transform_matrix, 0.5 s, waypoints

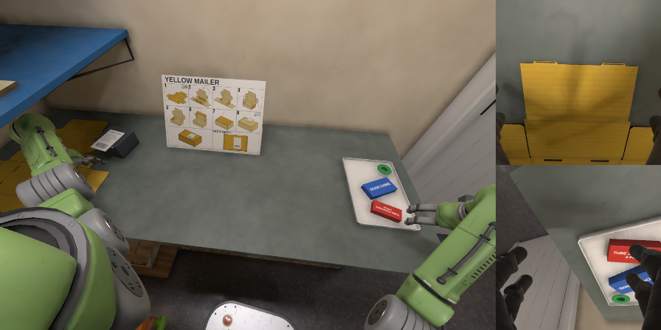R 476 -443 908, 32 -20 -93, 23 97 -13, 112, tips 18 -64 147, 18 64 147, -18 65 147, -18 -65 147. L 400 723 829, 0 0 -100, -99 -13 0, 126, tips 18 90 136, 18 -90 137, -18 -90 136, -18 90 137. Base. Head 14 50. Camera 108 20 1466, 62 15 -77, 24 -97 0
right matrix: -0.920 0.228 0.319 0.476 0.171 0.965 -0.197 -0.443 -0.353 -0.127 -0.927 0.908; gripper: 0.112; thumb: 0.018 -0.064 0.147; index: 0.018 0.064 0.147; middle: -0.018 0.065 0.147; ring: -0.018 -0.065 0.147
left matrix: 0.126 -0.992 -0.002 0.400 -0.992 -0.126 0.000 0.723 0.000 0.002 -1.000 0.829; gripper: 0.126; thumb: 0.018 0.090 0.136; index: 0.018 -0.090 0.137; middle: -0.018 -0.090 0.136; ring: -0.018 0.090 0.137
base: 0.000 0.000 0.000
head: 0.243 0.871

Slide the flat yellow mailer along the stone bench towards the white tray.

right matrix: -0.920 0.228 0.318 0.476 0.171 0.965 -0.197 -0.442 -0.352 -0.127 -0.927 0.908; thumb: 0.018 -0.065 0.148; middle: -0.018 0.064 0.147; ring: -0.018 -0.064 0.147
left matrix: 0.129 -0.992 0.002 0.400 -0.992 -0.129 -0.002 0.721 0.003 -0.001 -1.000 0.803; thumb: 0.018 0.086 0.139; index: 0.018 -0.086 0.139; middle: -0.018 -0.086 0.139; ring: -0.018 0.086 0.139
base: 0.000 0.000 -0.001
head: 0.241 0.870
